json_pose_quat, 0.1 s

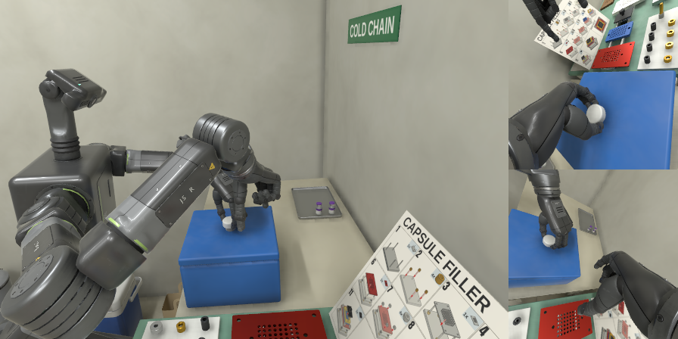R 459 -322 302, 0 0 -100, 70 71 0, 59, tips 15 -3 124, 15 97 125, 6 44 75, -10 40 66, -21 39 60. L 428 -137 184, 0 1 -100, -53 85 1, 33, tips 15 -23 124, 24 -71 125, 6 -71 125, -10 -43 56, -22 -41 51. Base. Camera 337 -892 628, 21 91 -36, 97 -24 -6
{"right": {"position": [0.459, -0.322, 0.302], "rotation": [0.001, 0.381, 0.925, -0.002], "gripper": 0.059, "thumb": [0.015, -0.003, 0.124], "index": [0.015, 0.097, 0.125], "middle": [0.006, 0.044, 0.075], "ring": [-0.010, 0.040, 0.066], "little": [-0.021, 0.039, 0.060]}, "left": {"position": [0.428, -0.137, 0.184], "rotation": [0.004, -0.278, 0.960, 0.006], "gripper": 0.033, "thumb": [0.015, -0.023, 0.124], "index": [0.024, -0.071, 0.125], "middle": [0.006, -0.071, 0.125], "ring": [-0.010, -0.043, 0.056], "little": [-0.022, -0.041, 0.051]}, "base": [0.000, 0.000, 0.000]}

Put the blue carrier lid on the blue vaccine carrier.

{"right": {"index": [0.015, 0.096, 0.125], "ring": [-0.010, 0.040, 0.065]}, "left": {"position": [0.427, -0.138, 0.184], "gripper": 0.019, "thumb": [0.017, -0.040, 0.120], "index": [0.023, -0.062, 0.123], "middle": [0.006, -0.063, 0.122], "ring": [-0.010, -0.043, 0.055], "little": [-0.021, -0.041, 0.052]}}
